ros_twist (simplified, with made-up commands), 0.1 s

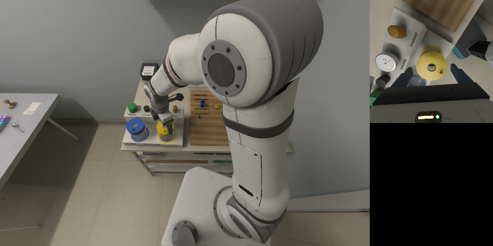R 291 388 150, -1 -1 -100, -62 -79 1, 99. Base. Head 20 57. Camera -11 174 717, 51 19 -84, 35 -94 0

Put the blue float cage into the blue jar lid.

twist: {linear: {x: 0.145, y: -0.057, z: 0.074}, angular: {x: 0.00, y: 0.00, z: 0.46}}
gripper: {position: 0.059}
cmd_vel: {linear: {x: 0.000, y: 0.000}, angular: {z: 0.00}}
head: {pan: 0.00, tilt: 0.00}
